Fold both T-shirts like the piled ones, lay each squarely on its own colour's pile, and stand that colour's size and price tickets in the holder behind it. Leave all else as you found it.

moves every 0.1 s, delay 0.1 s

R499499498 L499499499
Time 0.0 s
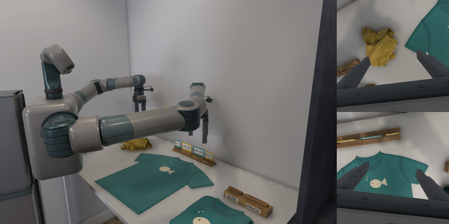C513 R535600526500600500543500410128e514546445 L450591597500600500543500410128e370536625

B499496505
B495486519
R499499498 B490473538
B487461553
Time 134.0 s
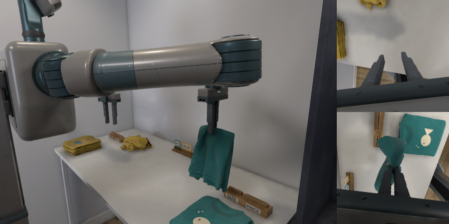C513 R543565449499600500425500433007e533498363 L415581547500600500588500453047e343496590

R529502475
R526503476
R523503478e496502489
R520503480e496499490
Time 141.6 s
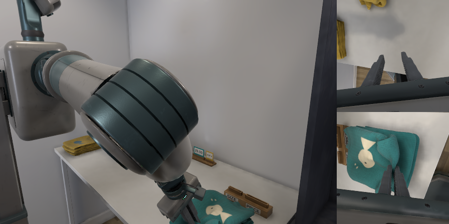C513 R517622395533589531434545440007e490512306 L415581547500600500588500453047e344496590

hold
R499499500
hold
hold
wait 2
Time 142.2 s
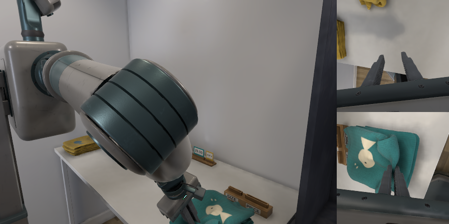C513 R517622395533589531434545440007e490512306 L415581547500600500588500453047e344496590

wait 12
R498500499
R496501497498500501500
R493503495496500503500
R491505493494501505500
R491505493494501506510e514496509
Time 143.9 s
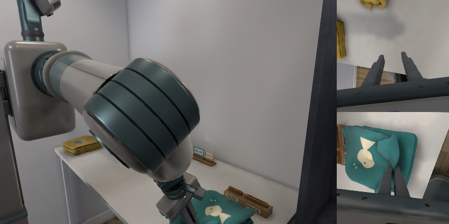C513 R516623393531591528433542439007e491511306 L415581547500600500588500453047e344496590

R491504493494501507509e514495509
R492502494494500507507e514494509
R492500494494500507500
R491499493494500507504
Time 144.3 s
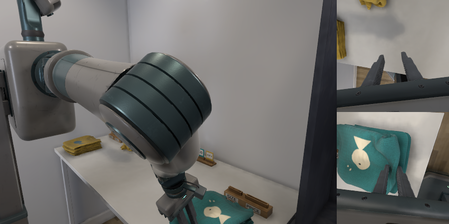C513 R514624391525594522430533437024e495510309 L415581547500600500588500453047e344496590

R489499492494500507500
R488499491494500507500
R487499490494500507500e507496504
R487498490494500507500
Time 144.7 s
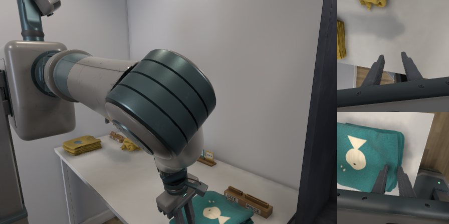C513 R511624389518597515428523435024e496509310 L415581547500600500588500453047e344496590

R487498490494500507500
R488497491494500507504
R489495492494500507500
R490493492494500507500
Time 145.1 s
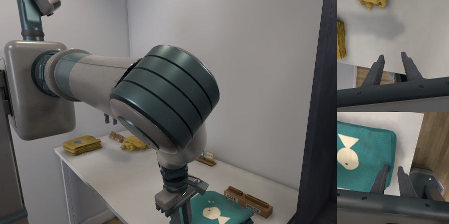C513 R508624386510599509426514434028e497508310 L415581547500600500588500453047e344496590

R490492493494500506500
R491491493495500506500
hold
hold
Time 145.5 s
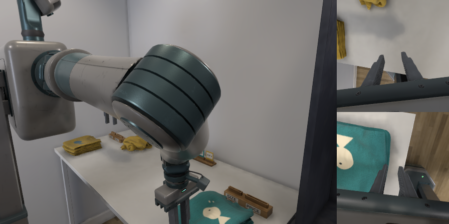C513 R505622383504600503426505433028e497508310 L415581547500600500588500453047e344496590

R498498499499500501500
hold
hold
hold
